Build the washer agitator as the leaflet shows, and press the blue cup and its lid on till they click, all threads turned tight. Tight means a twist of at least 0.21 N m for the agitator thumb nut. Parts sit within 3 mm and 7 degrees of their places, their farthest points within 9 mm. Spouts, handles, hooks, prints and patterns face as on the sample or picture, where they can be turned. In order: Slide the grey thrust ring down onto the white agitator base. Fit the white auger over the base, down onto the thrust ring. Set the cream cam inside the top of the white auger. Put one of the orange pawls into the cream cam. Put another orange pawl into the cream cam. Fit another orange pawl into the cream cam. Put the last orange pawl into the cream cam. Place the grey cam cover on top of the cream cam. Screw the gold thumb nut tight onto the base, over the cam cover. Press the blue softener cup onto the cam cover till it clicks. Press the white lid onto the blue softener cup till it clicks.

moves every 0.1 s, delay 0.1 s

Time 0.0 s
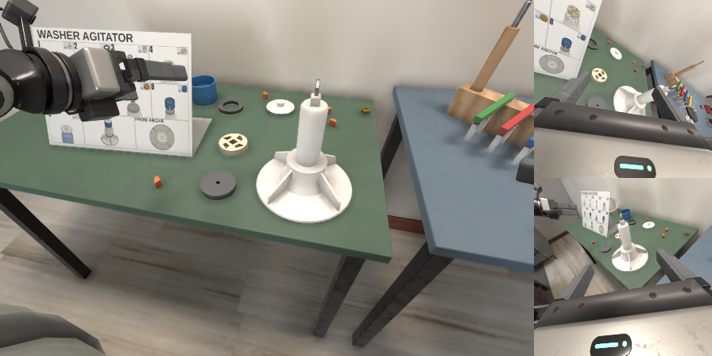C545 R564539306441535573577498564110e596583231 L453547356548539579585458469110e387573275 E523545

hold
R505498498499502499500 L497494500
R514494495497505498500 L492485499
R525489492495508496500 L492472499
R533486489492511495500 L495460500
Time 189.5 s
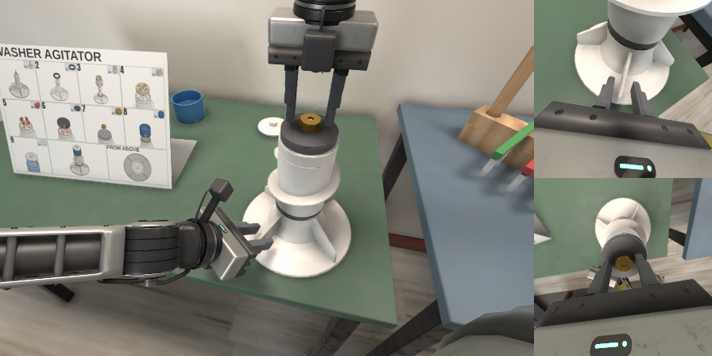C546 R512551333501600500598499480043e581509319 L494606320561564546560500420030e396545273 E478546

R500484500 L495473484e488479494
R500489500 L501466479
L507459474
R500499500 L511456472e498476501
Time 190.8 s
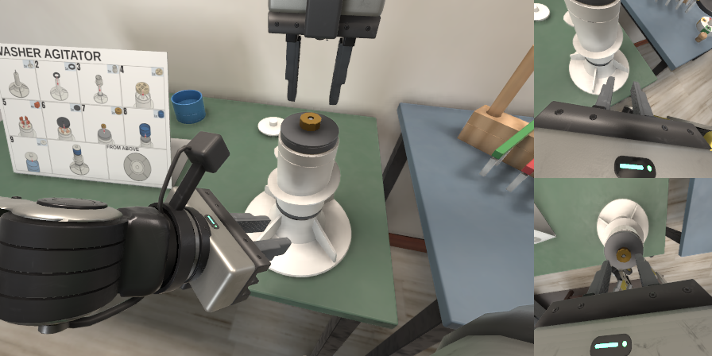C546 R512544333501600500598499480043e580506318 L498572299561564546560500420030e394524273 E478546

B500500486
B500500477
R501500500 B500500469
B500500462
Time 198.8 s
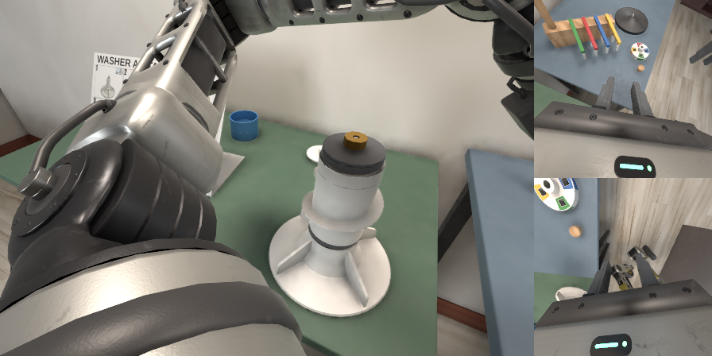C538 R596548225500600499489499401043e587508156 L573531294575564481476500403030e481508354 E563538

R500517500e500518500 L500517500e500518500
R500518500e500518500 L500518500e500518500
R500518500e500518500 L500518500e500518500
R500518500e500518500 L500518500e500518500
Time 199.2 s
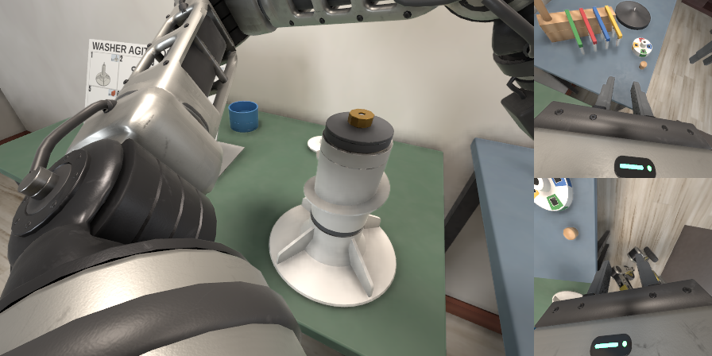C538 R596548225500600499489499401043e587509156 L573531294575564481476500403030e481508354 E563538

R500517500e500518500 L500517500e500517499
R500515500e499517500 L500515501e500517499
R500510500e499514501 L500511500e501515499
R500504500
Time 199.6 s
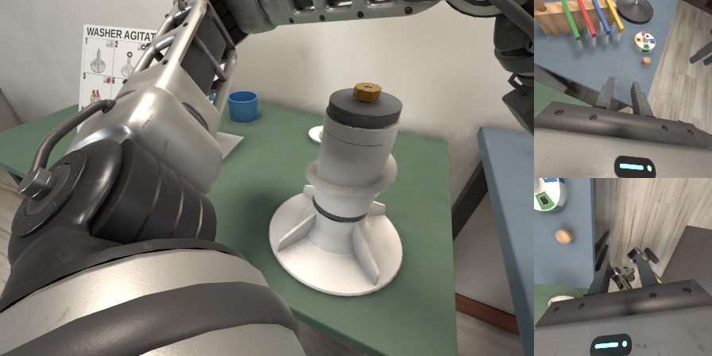C538 R596547225499600499489499401043e587508156 L573530294575564481476500403030e481507354 E563538

hold
hold
hold
hold
L498500512500495500503
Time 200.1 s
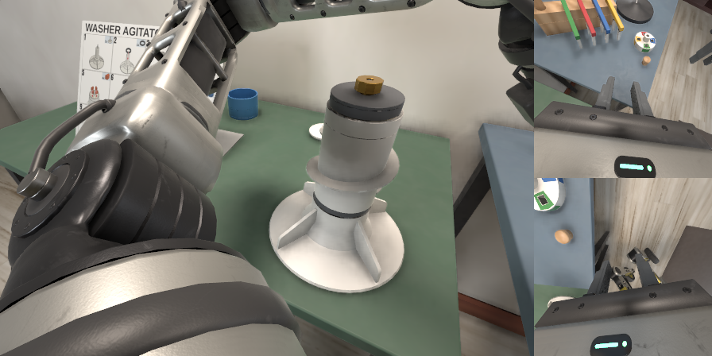C538 R596546225500600499489499401043e587509156 L573529294575564481476500403030e481508353 E563538

L496499525500490500506
L494497538500486500500
L492497548500482500504
L490497556501479500500
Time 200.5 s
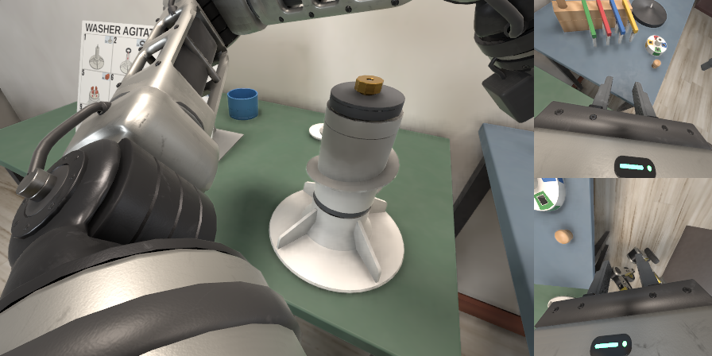C538 R596546225500600499489499401043e587509156 L571529304576564491489500401036e476510354 E563538

L489496561501477500504
L487497563500476499500e478508500
L486498563500476499505e481506499
L484498562501476500500
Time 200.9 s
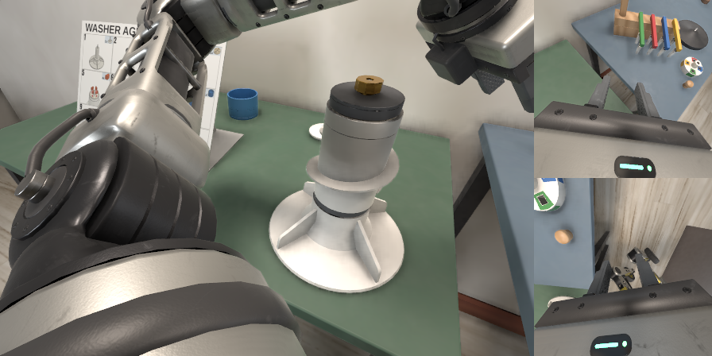C538 R596546225500600499489499401043e587509156 L567527330575563518523500403044e466514355 E563538

L482499562501475500504
L480500561500475500500
L479501560500476500505
L477502559501476500500
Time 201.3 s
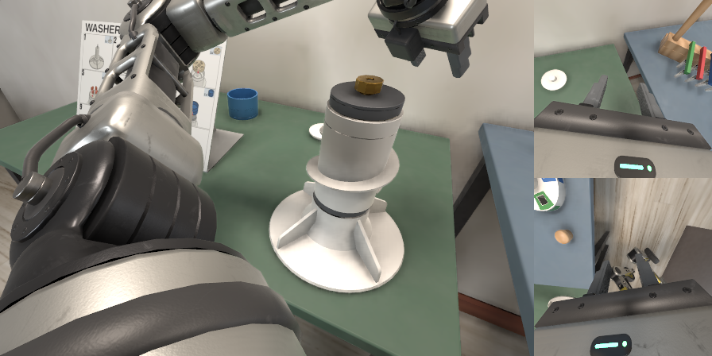C538 R596546225500600499489499401043e587509156 L559527358564563544557500418053e460518355 E563538

L474504559501476500505
L472505557501476499500e494503499
L470506556501476500505e495502499
L468507553501476500500e498504500
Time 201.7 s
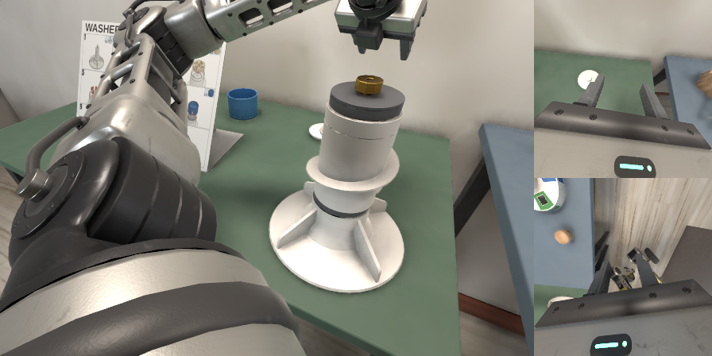C538 R596546225500600499489499401043e587509156 L548528384544563564583500444063e457521355 E563538

L466509551501476500505e498503500
L464511550501476500500
L461513548501476500506
L459516545501476500500
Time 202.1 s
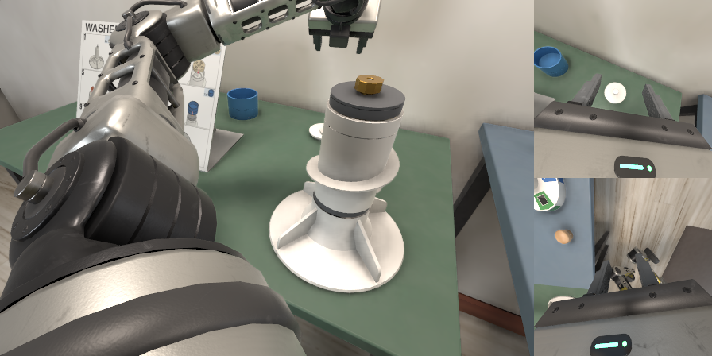C538 R596546225500600499489499401043e587509156 L533532408517562576597500477073e456522355 E563538

L458516543501476500505
L457518540501476500500
L456520537501476500507
L454522534501476500500
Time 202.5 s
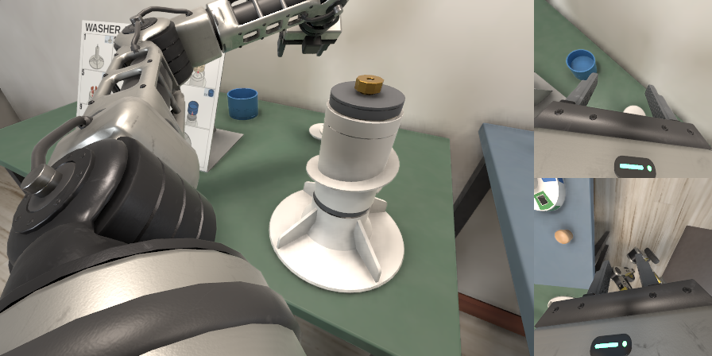C538 R596546225500600499489499401043e587509156 L514539427488561578599501514084e457524356 E563538

L454524532501476500507
L454527529501477500500e512500502
L455528526501477500507e517499502
L460528520501479500500
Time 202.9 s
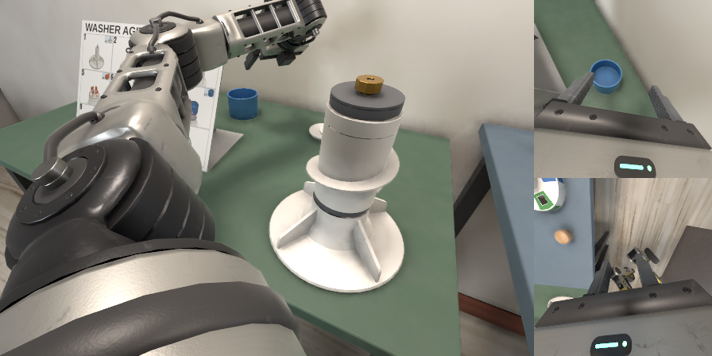C538 R596546225500600499489499401043e587509156 L494550442461560569587500549098e461524356 E563538

L467527515500482500505
L477523510500487500500
L487518506500491500500
L495510503500495500500
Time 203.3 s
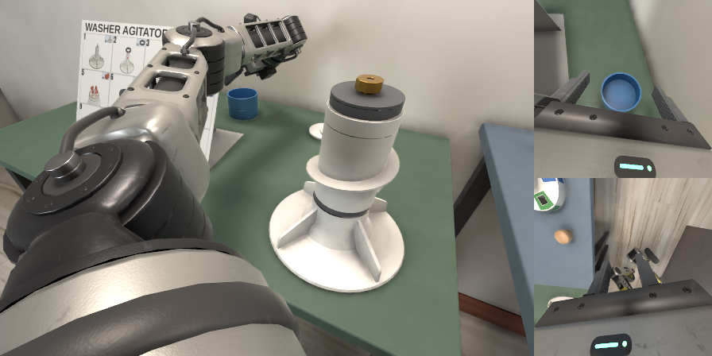C538 R596546225500600499489499401043e587509156 L478562449443560556570500571110e471526357 E563538

hold
hold
L499507504
L498515508
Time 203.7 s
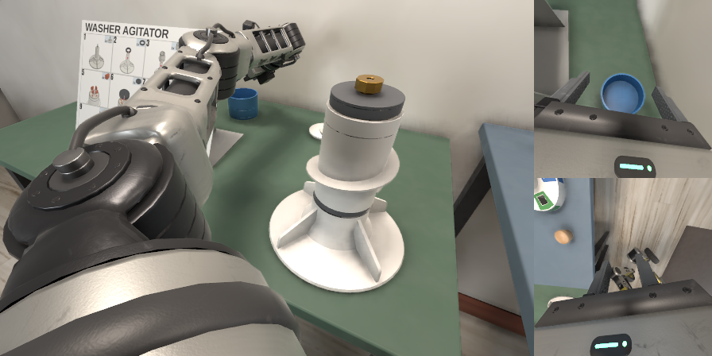C538 R596546225500600499489499401043e587509156 L477564450440560553567500575110e475527358 E563538

L499519508
L499519506
L499518503
L500518501
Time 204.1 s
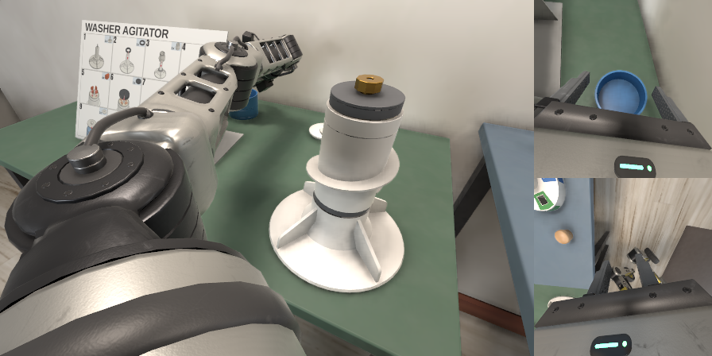C538 R596546225500600499489499401043e587509156 L476572453440560553567500575110e482532357 E563538

L500517501
L501514500
L500508500
hold
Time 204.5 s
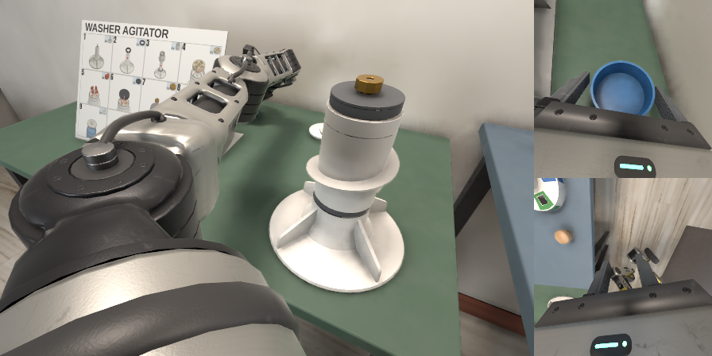C538 R596546225500600499489499401043e587509156 L476579453440560553567500574110e485536357 E563538

hold
hold
L501500500500500500477
hold
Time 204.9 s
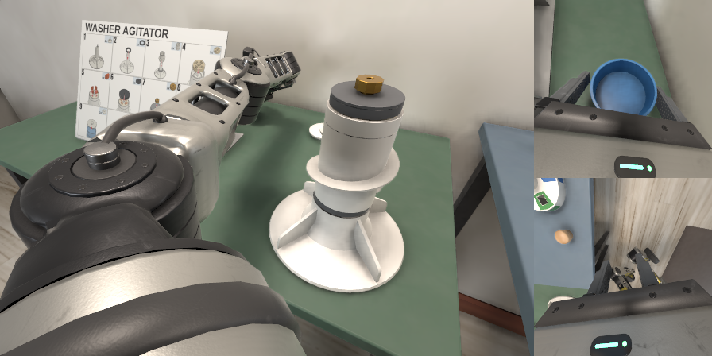C538 R596546225500600499489499401043e587509156 L476579453440560553567500575109e485537356 E563538

L500500500
hold
hold
hold
L500489500500502500500
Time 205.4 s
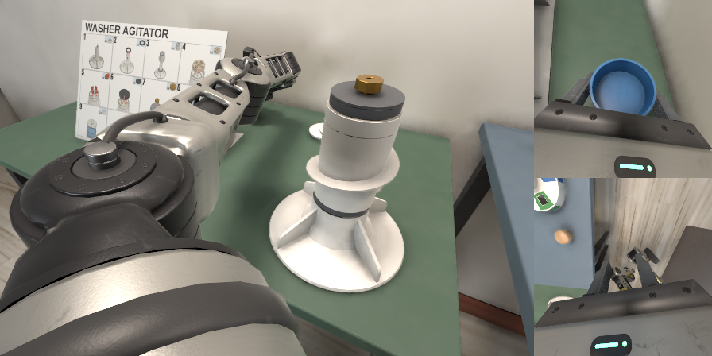C538 R596546225500600499489499401043e587509156 L476579453440560554567500575092e485537356 E563538

L502477499500504500500
L507468496500508500500
L514465493500512500500
L521460488500515500500
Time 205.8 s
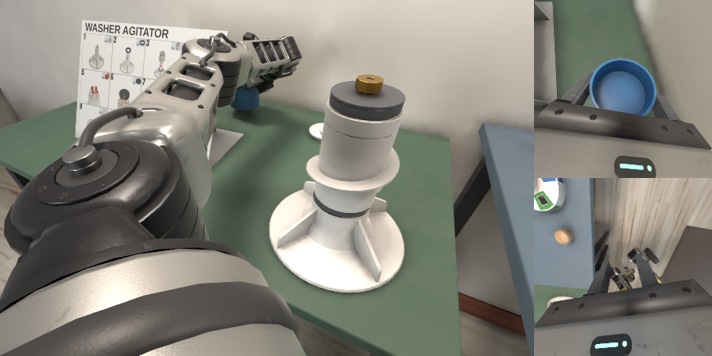C538 R596546225500600499489499401043e587509156 L479569452446560559573500568092e475530358 E563538

L530456482500518500500
L536456475500520500500
L537458471500521501500
L537460467500521501500
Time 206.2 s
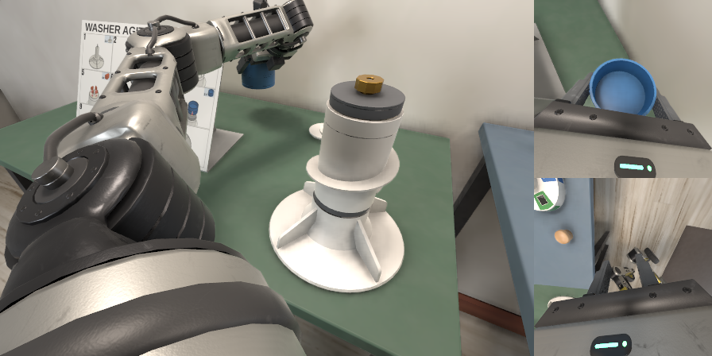C538 R596546225500600499489499401043e587509156 L492550443464560572589500545092e459525356 E563538

L536462463500521500500
L534464459499521500500
L532467455499521500500
L529469452499521500500
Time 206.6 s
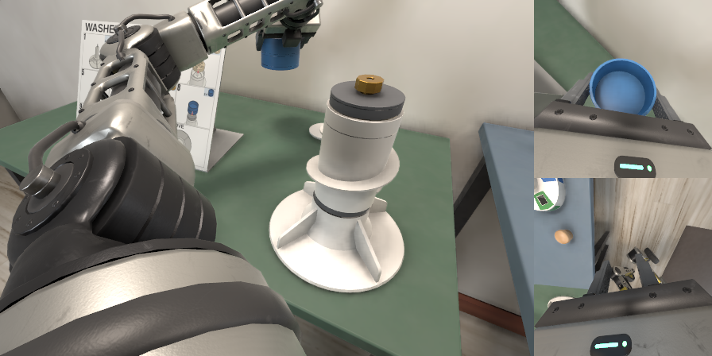C538 R596546225500600499489499401043e587509156 L506533426488560579599500514092e452526354 E563538

L527471449499521500500
L523474447500521501500
L520476444500521501500
L516478442499521500500
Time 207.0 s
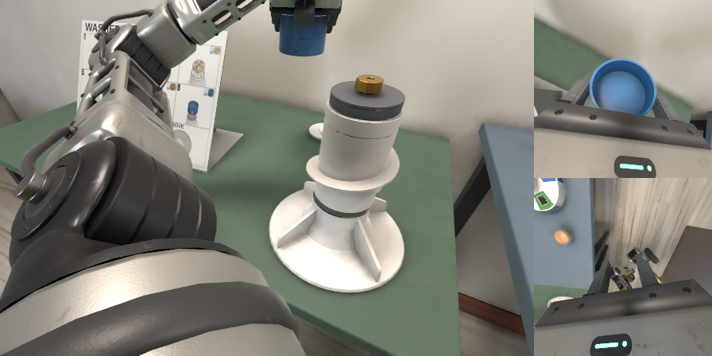C538 R596546225500600499489499401043e587509156 L517521403513559579599501483092e448526353 E563538

L513480440499521500500
L509482438499522501500
L506484437499522501500
L502487437499521500500
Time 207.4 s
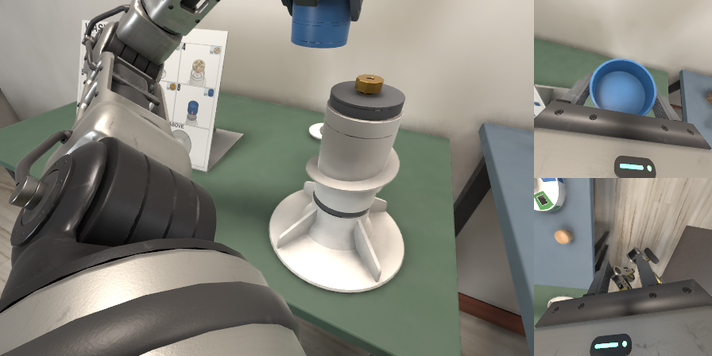C538 R596546225500600499489499401043e587509156 L521512376538559571588501453092e447525353 E563538

L499489436499521501500e497492497
L496491435499522501500
L493492432498523501500
L489496434498522501500
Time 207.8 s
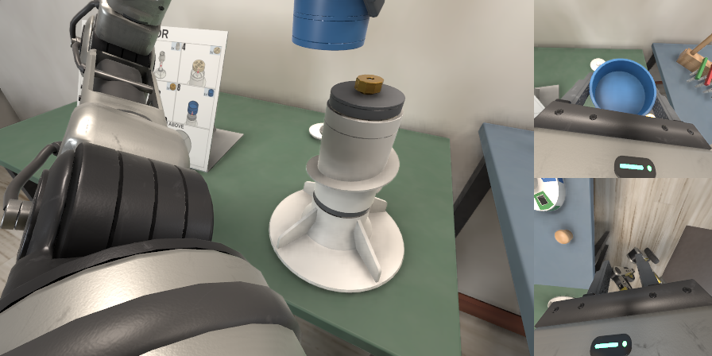C538 R596546225500600499489499401043e587509156 L519507348558559556569501428092e445523352 E563538

L487498436499522501500
L485500440499521501500
L485502445499518501500
L487504456499515501500
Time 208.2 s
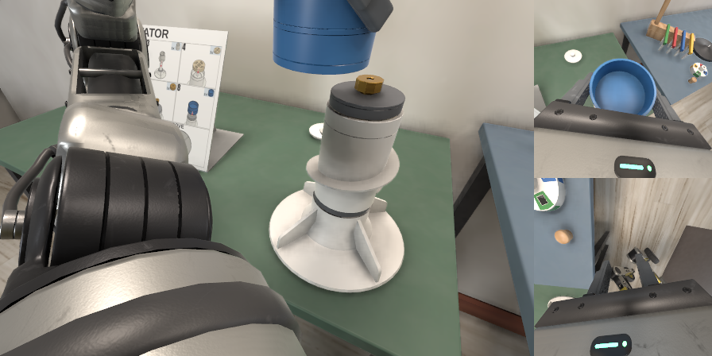C538 R596546225500600499489499401043e587509156 L512507322572560536544501410092e445519351 E563538

L491505468498512501500
L495504481498507501500
L498501491499503500500
hold
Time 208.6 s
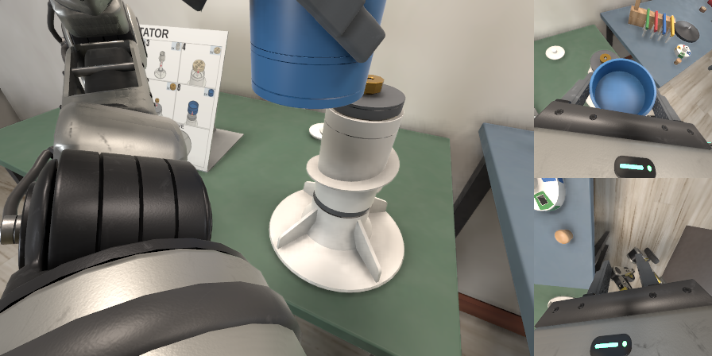C538 R596546225500600499489499401043e587509156 L508508310575560526532501405092e444517351 E563538

hold
hold
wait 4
L506500507500503500500
L512500514500506499500
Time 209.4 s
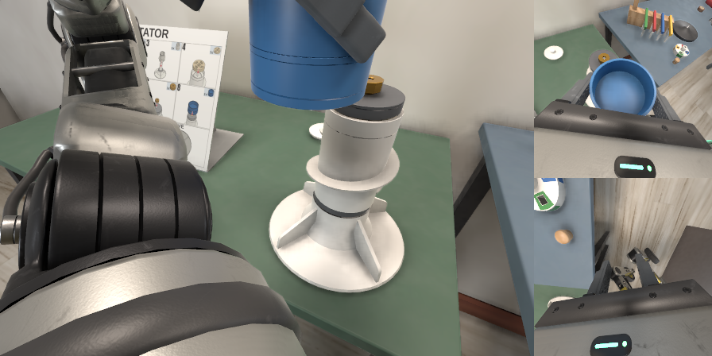C538 R596546225500600499489499401043e587509156 L508508310576560525531500405092e444517350 E563538

L516501519500507498500
L518500520501508497500
L519500522501508497500
L519501522500508498500
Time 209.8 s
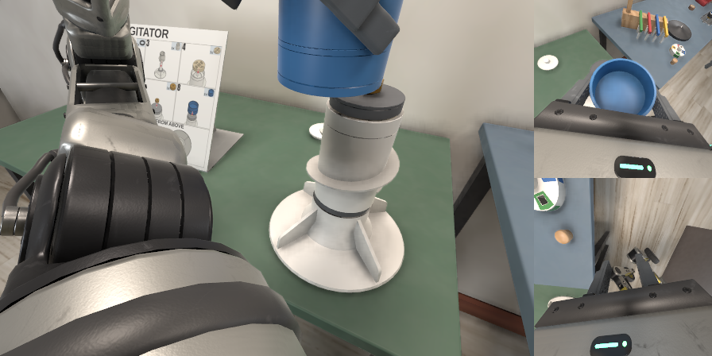C538 R596546225500600499489499401043e587509156 L515509317579559517521500402092e441526350 E563538

L518502521500508498500
L517503520501508497500
L514508516501506496500
L510513511501504496500
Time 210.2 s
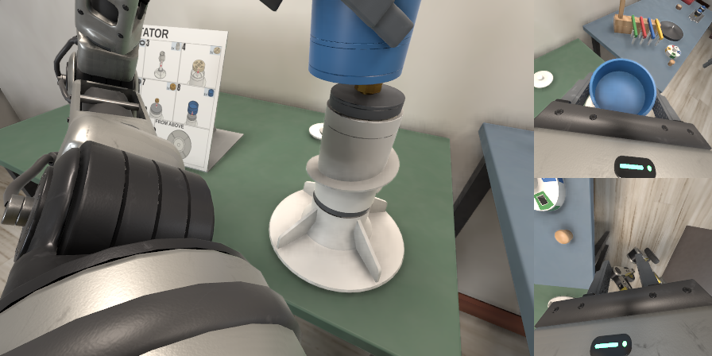C538 R596546225500600499489499401043e587509156 L523510327583556507508500400092e438533349 E563538

L506515505500502496500
L503514501500501497500
L504510499
L506505500500500499500
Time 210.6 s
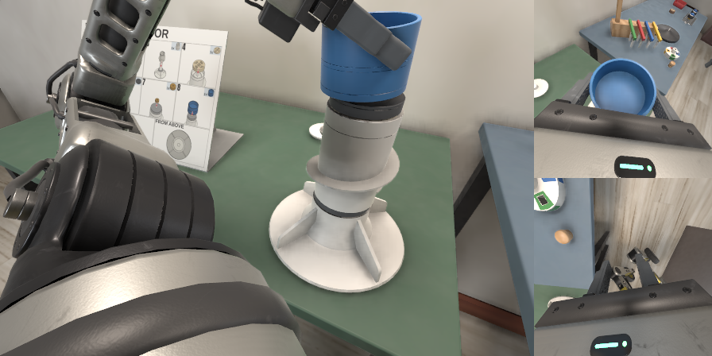C538 R596546225500600499489499401043e587509156 L527516330586551504504500400092e433540345 E563538

L506503500500500500500
L505501500500500501500
L505501500500500504500
L504501501500500505500
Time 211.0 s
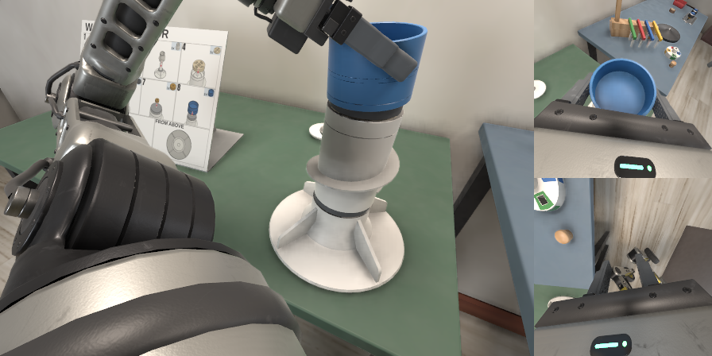C538 R596546225500600499489499401043e587509156 L529518330586552504504500400092e433539346 E563538

L504501500500500506500
L503502500499499506500
L501504500500499504500
L499505500500500501500
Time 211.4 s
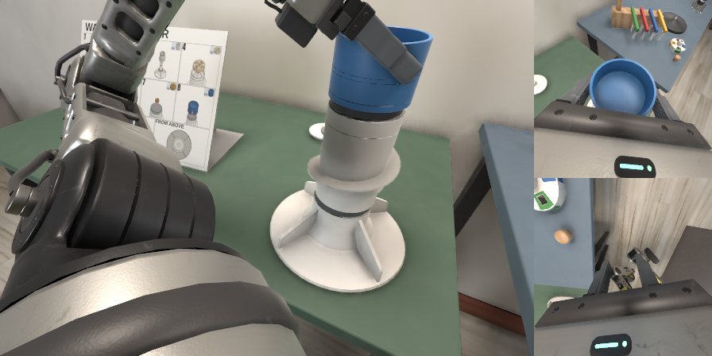C538 R596546225500600499489499401043e587509156 L530519330580560504504500400092e437534348 E563538

L499505500
hold
hold
L500509500
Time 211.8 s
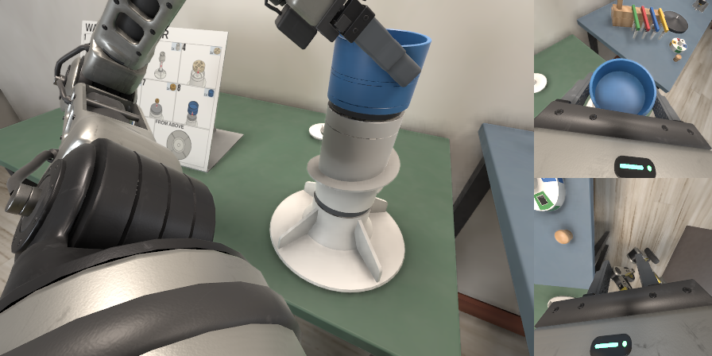C538 R596546225500600499489499401043e587509156 L530519330580559504505500400092e436535348 E563538

L500512500
L500512500
hold
hold
L500505499
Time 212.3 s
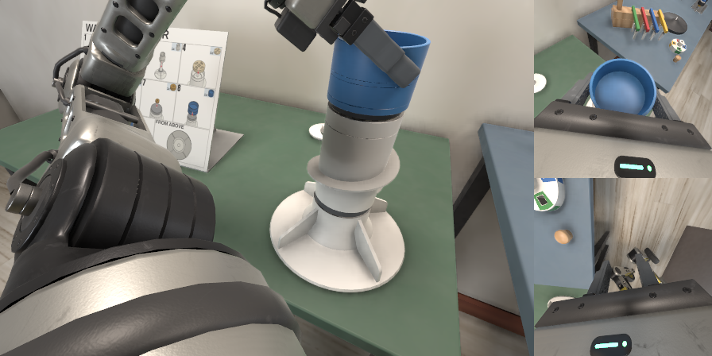C538 R596546225500600499489499401043e587509156 L530519330581559504505500400092e436535348 E563538

L500500499
L500499499
hold
hold
